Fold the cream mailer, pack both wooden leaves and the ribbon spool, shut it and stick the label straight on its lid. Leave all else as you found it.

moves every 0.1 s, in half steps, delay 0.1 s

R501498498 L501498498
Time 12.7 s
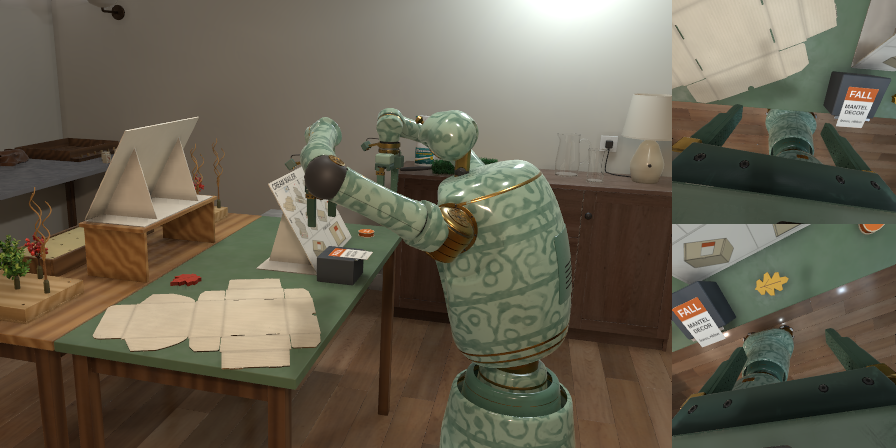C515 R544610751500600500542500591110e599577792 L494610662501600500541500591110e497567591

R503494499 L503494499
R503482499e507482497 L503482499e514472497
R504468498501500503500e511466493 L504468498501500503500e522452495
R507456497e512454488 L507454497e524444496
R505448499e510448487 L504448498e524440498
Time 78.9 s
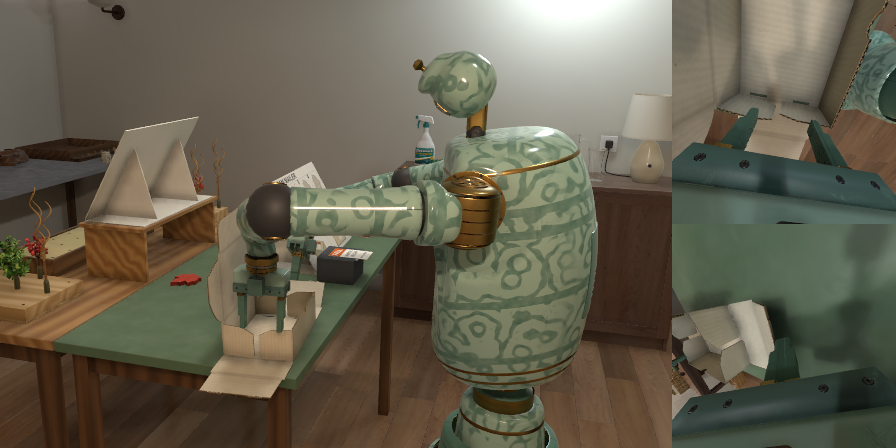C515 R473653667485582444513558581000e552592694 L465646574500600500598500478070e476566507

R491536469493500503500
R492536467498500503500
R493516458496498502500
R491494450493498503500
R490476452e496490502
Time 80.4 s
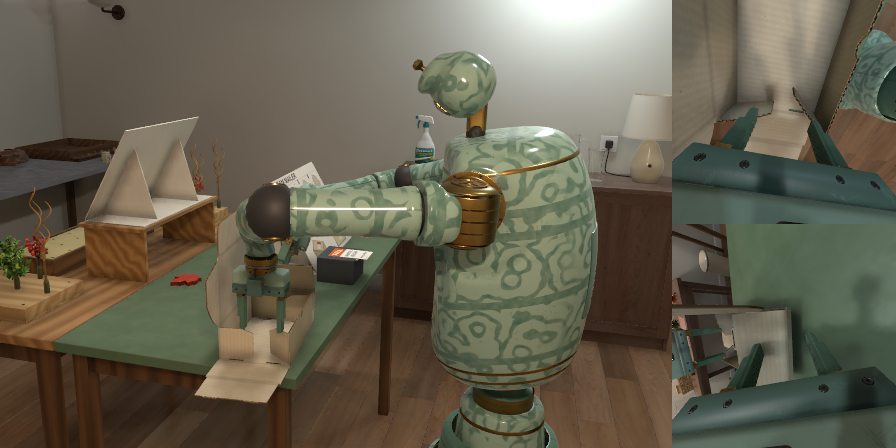C515 R465638640465574443496559580060e552589695 L465646573501600499597499478070e476566507

R487520441525508517500
R508536460537516516500
R521544480548522513497
R514544497550526507500
R501544505546528502493
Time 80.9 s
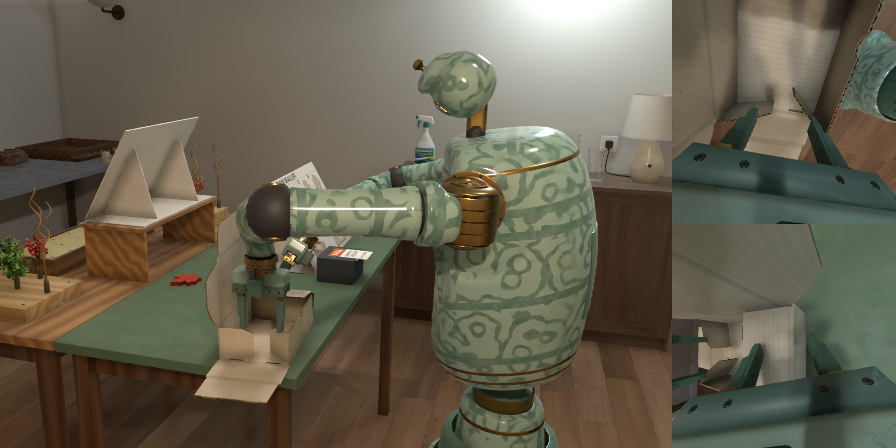C515 R464643626447580471498534594058e546589691 L465646573501600499597499478070e476566507

R495544511540524499500
R496548519534518495490
R499544518522514495500
R500532512514508497490 L497516501501500503500
R499520509
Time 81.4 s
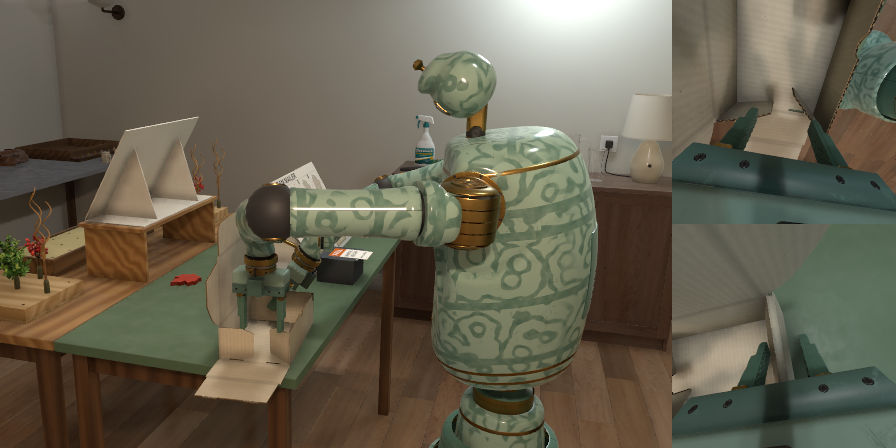C515 R464653628445584507518503598042e536595681 L465646573501600500597499478070e476566507

R501508510503502499487
R502502513
R501498514501500498481 L498516499
R500494516
R499494518
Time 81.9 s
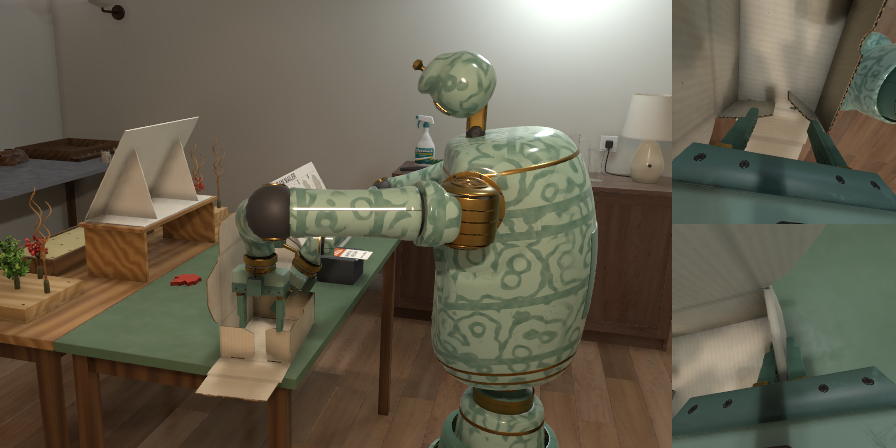C515 R465656629446584510519501598009e536595681 L464646574501600500598499478069e476566507

R499494513e500488507
hold
hold
hold
hold
R498506508 L507486492499502502460
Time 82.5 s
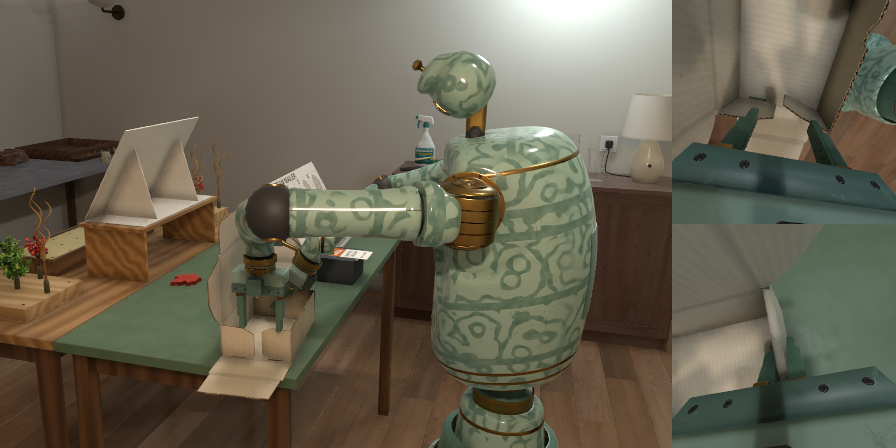C515 R465655631446584510519500598009e536594682 L464646574501600501598499479069e476566507

R498512508 L512456488499496502460
L510442476504472498460
L509450459507444492471
L500468442511424490500
L495486431512416488500
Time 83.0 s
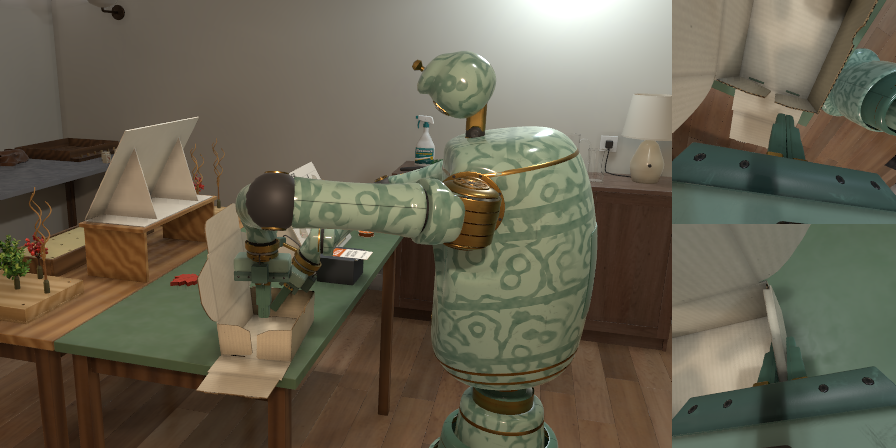C515 R465656632446584510519501598009e537594682 L466635567503600505600497507000e479558494

L490498428512414488500
L481504430512414488500
L479510431512414488500e536502426
L475512433513414489500e538502434
L472512434512414491500e539508435
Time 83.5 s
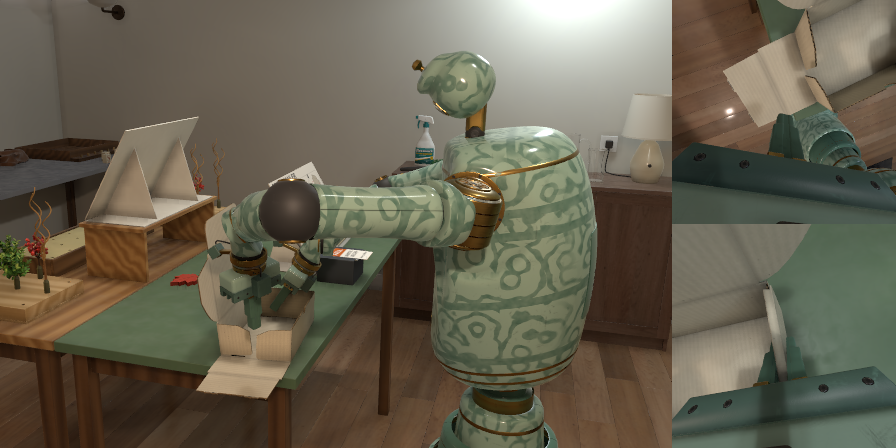C515 R464656632446584510519501598009e537594682 L463635549504598518567484572000e486558476

L476512439511420490500
L485508463507452492500
L496500488
hold
hold
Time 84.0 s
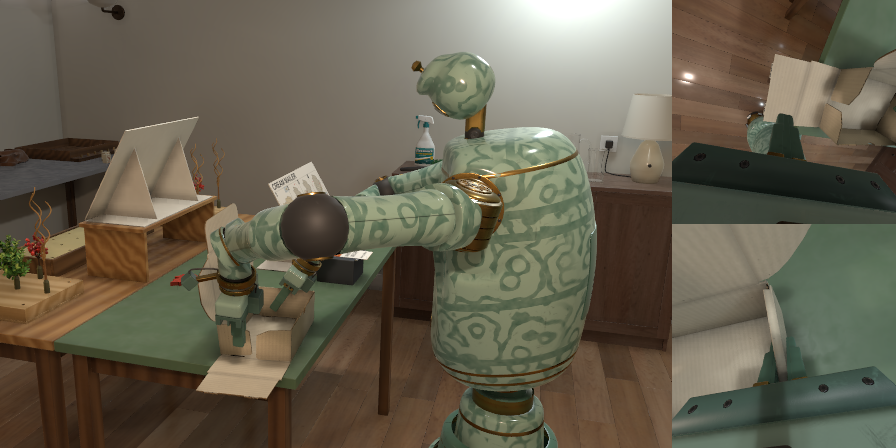C515 R465656631446584510519501598009e537595682 L458637537498596527518474595000e494560464

L500500500500500500500
L500500500
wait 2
R503512499 L470552477485500498500
R503516499 L444602457471500494500
L460610469468498495500
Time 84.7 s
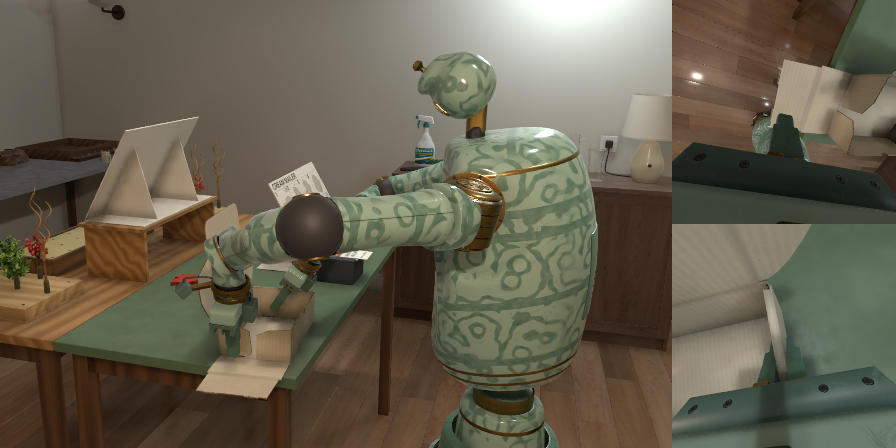C515 R465656631446583510519501598009e537595682 L454645534500598519518481597000e492561466

L486592489471498501500
L498560499479500504500
L501532503489500503500e489522522
L501518505495500501500e497518510
L500512507
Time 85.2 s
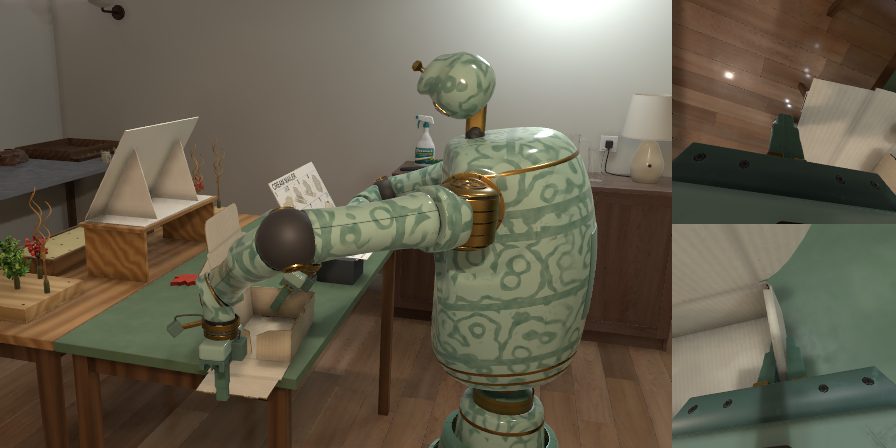C515 R465656631446583510519501598009e537595682 L451664531500600500517500599000e483570480

L501504514
L501500517502500501500
L500494512510500499500
L500488504518500497500
L502484504524500498500
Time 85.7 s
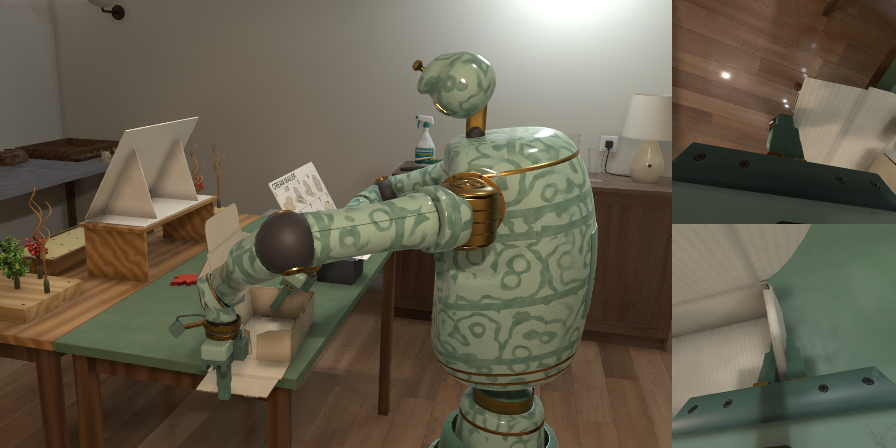C515 R465656631446583510519501598009e537595682 L451664534501600505517495598000e483571480

L501484505527500498500
L502482508533502496500
L501478510540502496500
L501476514543502495500
L501478517540502496500
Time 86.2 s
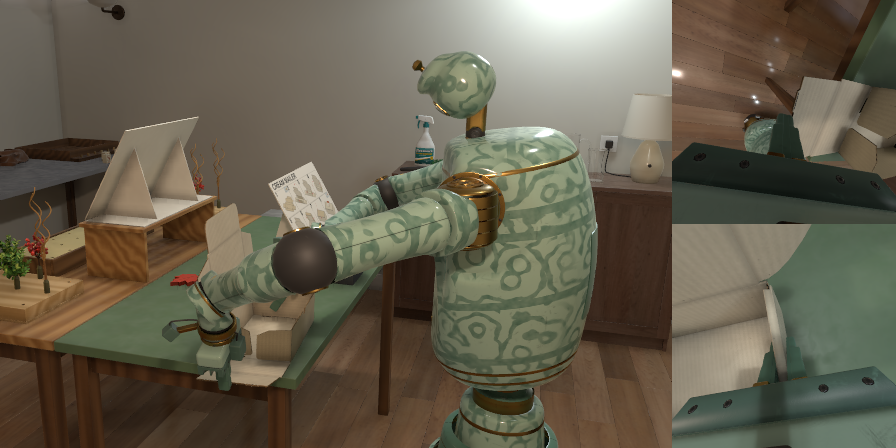C515 R464656631446583510519501598009e537595682 L451657536504592539517461590000e492575466

L502480520535502496500
L503486523533500496500
L504506528524500498500
L505528531514502499500
L504538533
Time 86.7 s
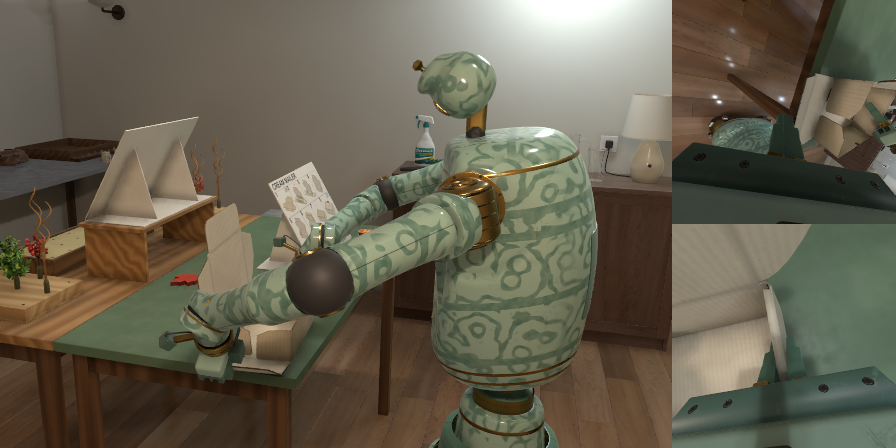C515 R464656632446583510519501598009e537595682 L452657542506579561517439577000e495581464

L505536531503500502500
L508514537503500502500
L510498548504502500500e487498518
L502474539503500502500
L503460525502500504516
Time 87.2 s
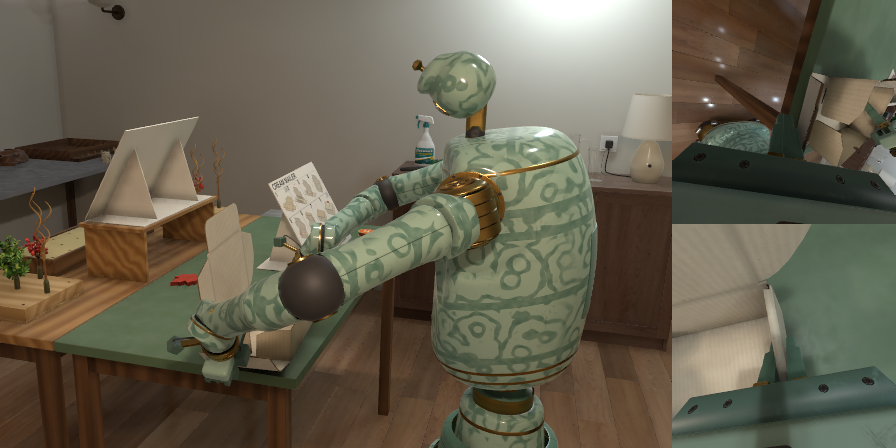C515 R465656632446583510519501598009e537595682 L453659550506577564518436575000e493583467

L500456519502500508500
L499456518503500511521
L495454523501500514500
L495452532499500518517
L495454546500500519500
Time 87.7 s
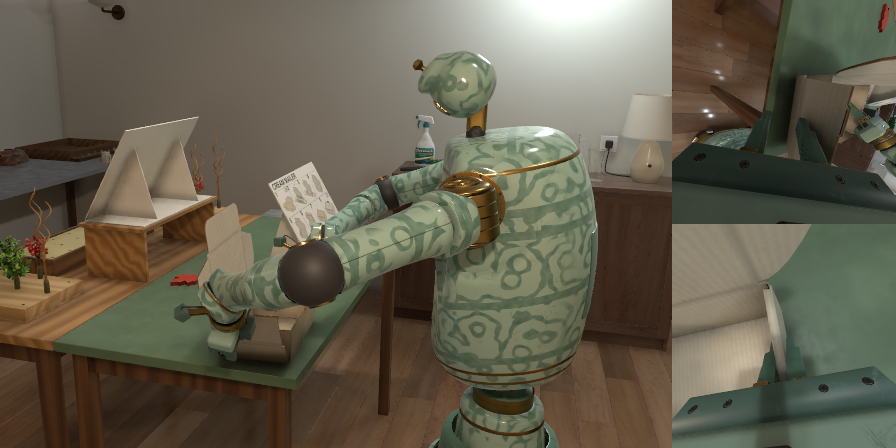C515 R465656632446583510519501598009e537595682 L453645557496576565526438574052e492576466

L498460557503500518508
L502470567502498520500e475474534
L505480573499498521500
L509500571493496524500
L512520561484492526500
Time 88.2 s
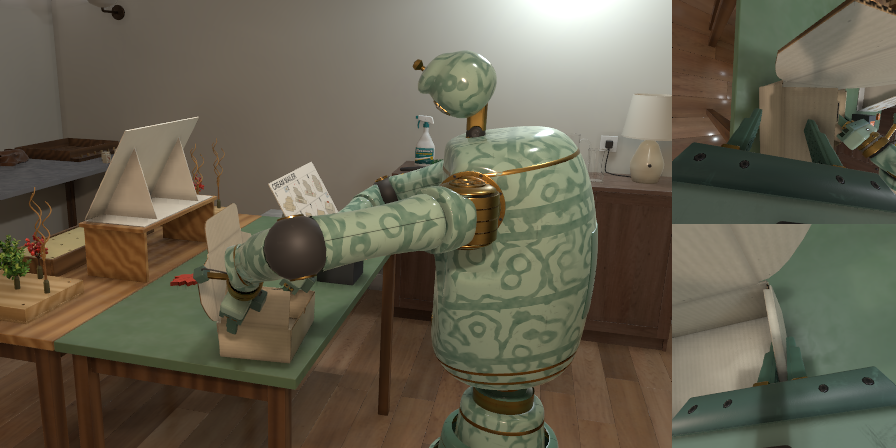C515 R465656632446583510519501598009e537595682 L454639575480575563536446576060e485570477

L521534539472484527500
L526542516459476529497
L513544501457472525500
L499542495460472520493
L492542490464476513500
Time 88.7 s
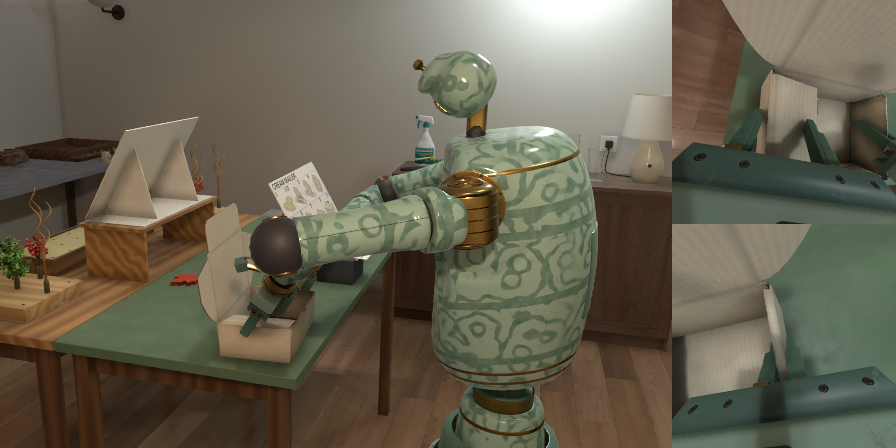C515 R465656632446583510519501598009e537595682 L458647580454582533529479593050e479576492

L493544489470482507491
L495538490479488504500
L496532491487492502490
L498520492
L497512493498500499487
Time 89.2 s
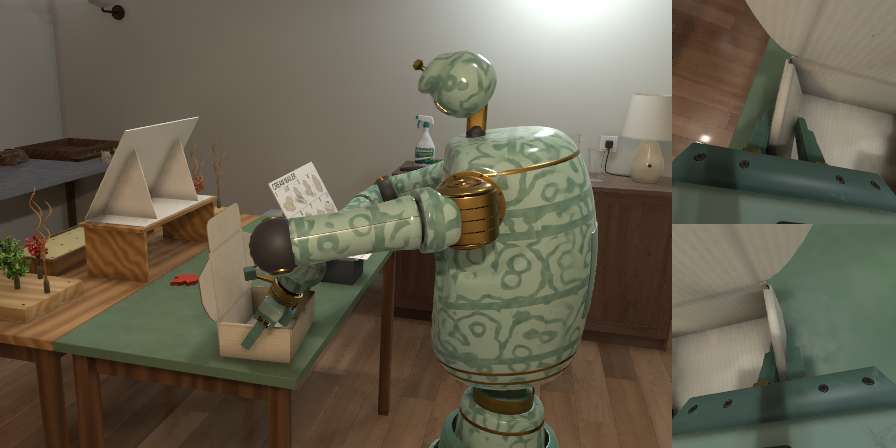C515 R465656632446583510519501598009e537595682 L456657578446583510517499598032e477580507

L496502491498500499500
R502516497 L496498491498498499490
L497496489498498499490
L498496492498500499492
L499496495498500499493
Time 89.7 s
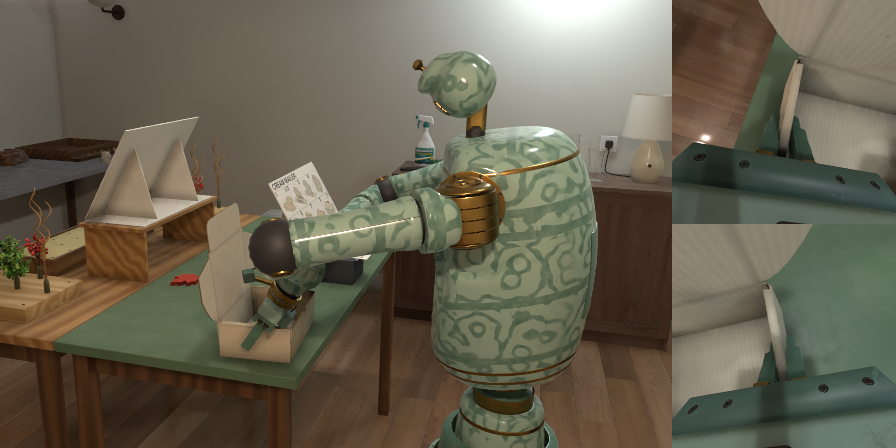C515 R464656632446583510519501598009e537595682 L456657576446584510517499598010e477580505

L498496499497498501495
L498496499498498499495e498490508
hold
hold
R503508502 L499500495
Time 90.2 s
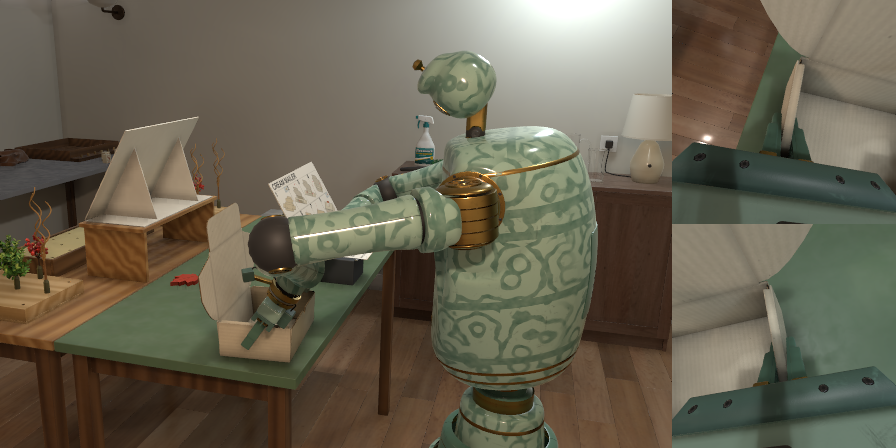C515 R464656632445583509519501598009e537595682 L456656575446584510518500598009e477579505

R506502506 L498500492
R505502508 L498502492
R502504508504500498510 L498502492497498501510
R502506508503500499504 L498504492499498502504
L499502495500498500500
